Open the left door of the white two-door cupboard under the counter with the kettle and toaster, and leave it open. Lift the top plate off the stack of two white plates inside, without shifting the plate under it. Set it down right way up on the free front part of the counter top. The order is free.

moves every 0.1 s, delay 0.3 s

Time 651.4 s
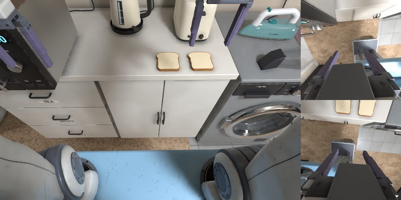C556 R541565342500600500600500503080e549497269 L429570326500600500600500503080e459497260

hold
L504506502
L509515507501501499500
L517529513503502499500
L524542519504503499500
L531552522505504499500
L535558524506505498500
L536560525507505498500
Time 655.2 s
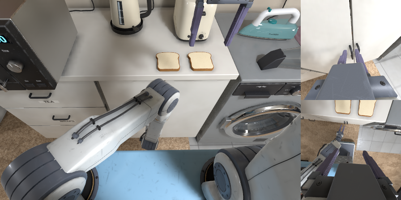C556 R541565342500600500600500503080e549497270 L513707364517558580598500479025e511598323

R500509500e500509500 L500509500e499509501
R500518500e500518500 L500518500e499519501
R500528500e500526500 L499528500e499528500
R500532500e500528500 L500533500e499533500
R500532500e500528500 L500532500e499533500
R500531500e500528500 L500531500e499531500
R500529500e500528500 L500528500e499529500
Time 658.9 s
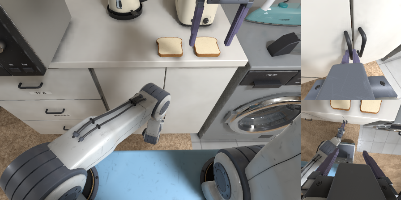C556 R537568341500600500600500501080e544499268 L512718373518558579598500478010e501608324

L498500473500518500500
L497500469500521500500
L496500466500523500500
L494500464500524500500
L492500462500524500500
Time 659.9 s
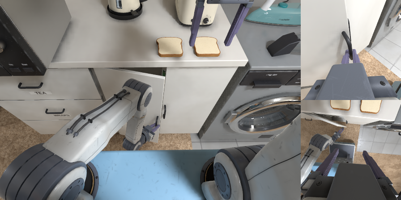C556 R537568341500600500600500501080e544499268 L509718353551558564578500437010e485612332

L477500457500525500500
L472500454500524501500
L465500451500521501500
L458500450500517501500
L452500451500512500500
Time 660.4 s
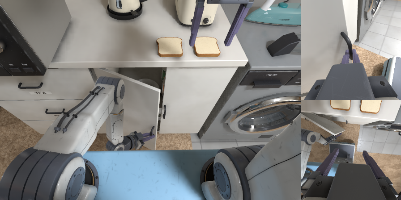C556 R537568341500600500600500501080e544499268 L502718338569558543553499415010e461614338

L447500454500508500500
L444500459500506500500
L441500463500507501500
L439500468500510501500
L436500472500513501500
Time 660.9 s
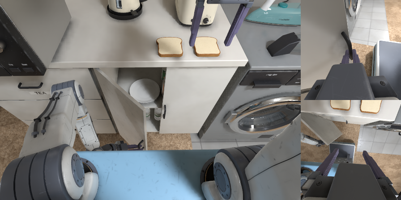C556 R537568341500600500600500501080e544499268 L485718319577558526532500405010e424616332

L434500477500515501500
L433500481500515501500
L437500487500515501500
L443500491500514501500
L454500495500512501500
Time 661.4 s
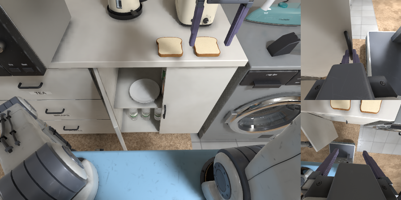C556 R537568340500600500600500501080e544499268 L461718307580558514517500402010e393612312

L465500497500510501500
L479500498
hold
L496500498
hold
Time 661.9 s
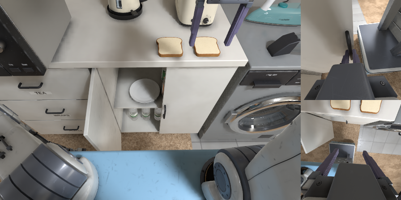C556 R537568341500600500600500501080e544499268 L440718303581558498498500400010e386608305

hold
hold
L500500500
hold
hold
hold
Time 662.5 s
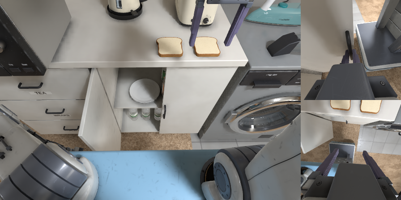C556 R537568340500600500600500501080e544499268 L437718303581559496496500400010e386608305

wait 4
R496510502501503501500 L500500500500500500517
R491521505502506502500
R485538508503511503500
R481549511503514504500 L498499501
R478559513504517505500 L491494500
R476563514505519506500 L482488500
R474566514506520506500 L473481500
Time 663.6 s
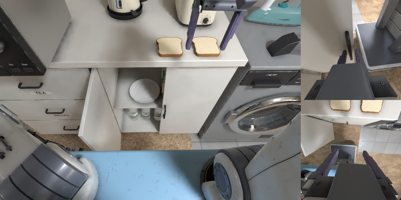C556 R535574342498600502600502496080e544500269 L437718303581558496495500400027e386608305

R474566514507520506500 L469477501
R474567514507520506500 L469477501
R475566513507520506500 L473480501499500500500
R475567512507520506500 L482487501
R475566512508520506500 L490493500
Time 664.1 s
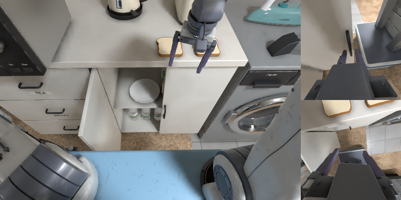C556 R525599347493599509595509471080e542501278 L430714303581559497496500400027e383603303

R475567511508520506500 L497497500500500500500
R475567511508521506500 L499499500
R476567512508521506500
R477567513509521506460
R478567515510520506460
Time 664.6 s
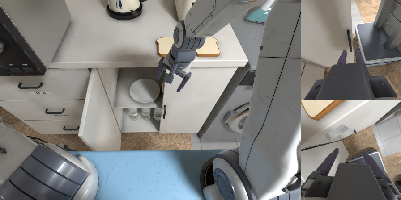C556 R515625352489597521583520448080e535506295 L423708304581559496496499400027e381598301

R479566517510520506460
R479566520511519507465
R480566523511519507500
R482566526512519508500
R483565528512519509500
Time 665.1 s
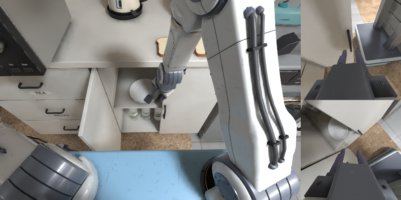C556 R506652358490593535563533430038e521523316 L423708304581559496496500400027e381598301

R484564530513519510500
R484563531513519510500
R485562533514518511500
R487560534514518511500
R489557534513516511500
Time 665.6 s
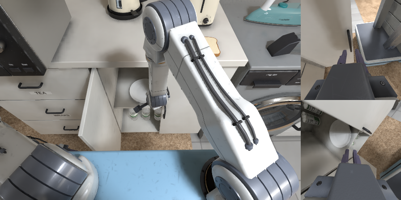C556 R499679368492585551539550423012e507551330 L423708304581559496496500400027e381598301

R490553534511513510500
R493543530508509508500
R495532525505505505500
R497518516
R499509509501501501500
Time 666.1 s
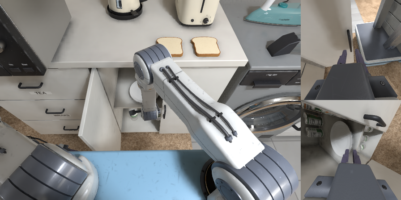C556 R494702381494574567512567427012e501582334 L423708304581559496496500400027e381598301

hold
R500501501
hold
hold
R499500501
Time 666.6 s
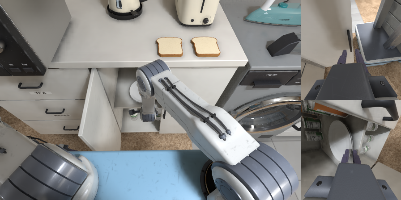C556 R493711387495571570506571429012e502593333 L423708304581559496496500400027e381598301

R499502502
R498503504
R498504505
R498504506
R499504506
R499505505
R499505505
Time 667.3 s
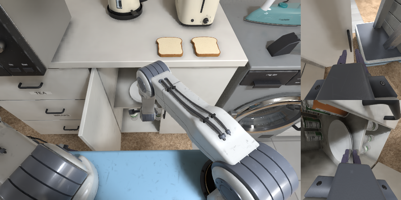C556 R492712388494571570506571429012e502594333 L423708304581559496496500400027e381598301

R499505504
R499505505
R500504505
hold
R500502502
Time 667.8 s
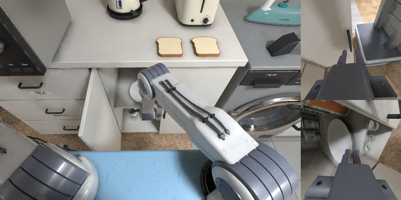C556 R492714391495571570506571429012e503596333 L423708304581559496496500400027e381598301

R500502502
hold
R500502502
R500500500
hold
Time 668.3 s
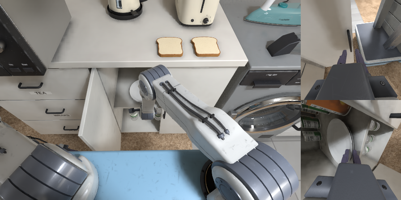C556 R492715392494571570506571429012e503598333 L423708304581559496496500400027e381598301

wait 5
R500500500500500500488
hold
hold
R500500501
R500500500
R500498496
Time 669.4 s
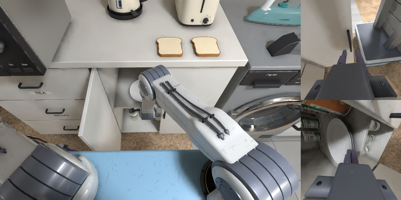C556 R492715392494571571506571430002e503598333 L423708304581559496496500400027e381598301

R500495491500500501500
R499493485
R498492482
R498494481
R499495484500500500515
R500497489
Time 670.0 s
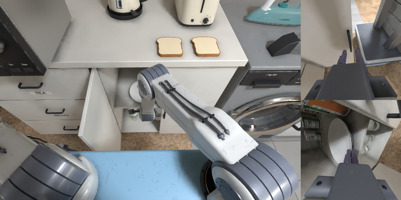C556 R492713389494570571506571430002e503597333 L423708304581559496496500400027e381598301

hold
hold
R500500500501500500500
R499502504506500501500
R499504507512500501500
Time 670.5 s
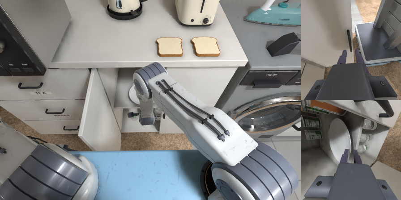C556 R491712384494570571506571430017e500594332 L423708304581559496496500400027e381598301

R499506510518500501500
R499506511520500502500
R499506511521500502500
R499506511520500502500
R499504507515500501500
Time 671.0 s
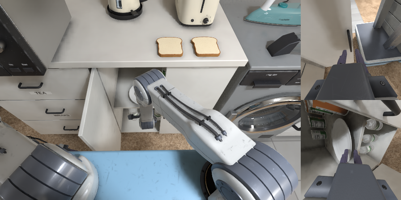C556 R491713387494561579505580440017e499600330 L423708304581559496496500400027e381598301

R500502504
hold
hold
hold
R500500500500500500483
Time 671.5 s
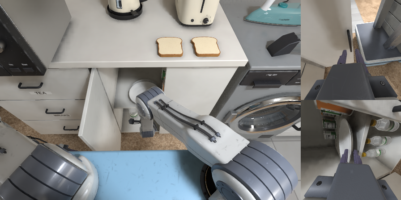C556 R491715390493542590503591458017e500615325 L423708304581559496496500400027e381598301

hold
hold
hold
R500498500
R500492500
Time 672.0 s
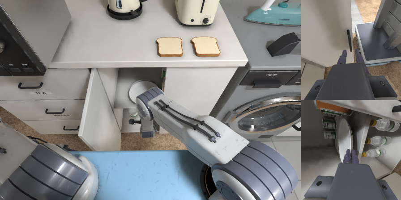C556 R491715390493542590504591458005e501615325 L423708304581559496496500400027e381598301

R500484499
R499477496
R498475491
R497478485
R497482483
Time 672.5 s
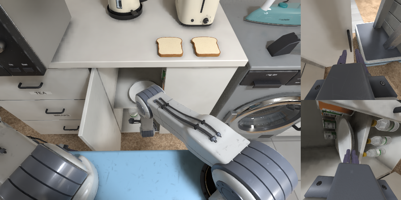C556 R491713389493543590504590457005e500613326 L423708304581559496496500400027e381598301

R497489486
hold
hold
hold
R501499500502500500500
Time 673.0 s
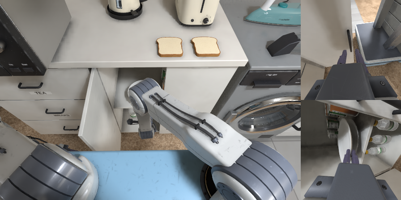C556 R490706384493543590503590457005e496605326 L423708304581559496496500400027e381598301

hold
hold
R500499500
R499497494502498500500
R497494484502496500500
R496487474501491500500
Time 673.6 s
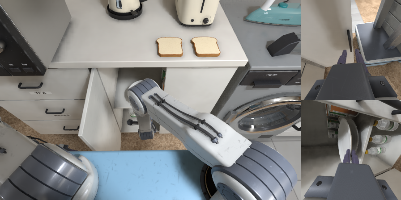C556 R490706384493542590504591458005e495605325 L423708304581559496496500400027e381598301

R495478468501485500500
R496471469501480500500
R498465472501477500500
R500462476501476501500
R502459478501475501500
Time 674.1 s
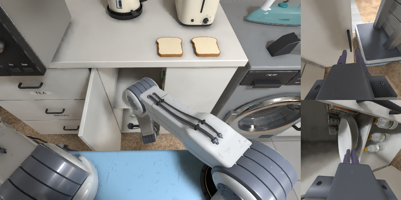C556 R489703377485542589507591458005e494603325 L423708304581559496496500400027e381598301

R503457479501475501500
R504454478501475501500
R506452475502475501500
R508450473502474501500
R509448471502474501500
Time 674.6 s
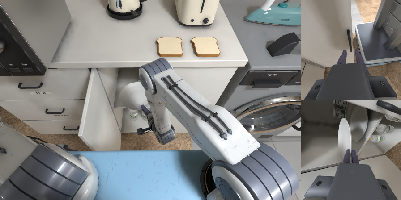C556 R488688367456543579521590463005e506591336 L423708304581559496496500400027e381598301

R510447470502474501500
R511447469501475501500
R512447469501475501500
R512447471501475501500
R512447472502474501500
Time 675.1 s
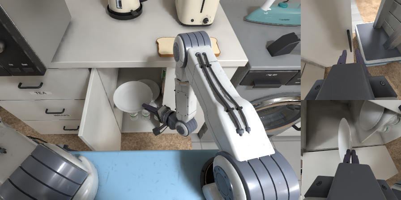C556 R491669356431542559532591472005e530573344 L423708304581559496496500400027e381598301

R511446474502474501500
R510443475501474501500
R508438477501476500500
R506433480501478500500
R502429485501482500500
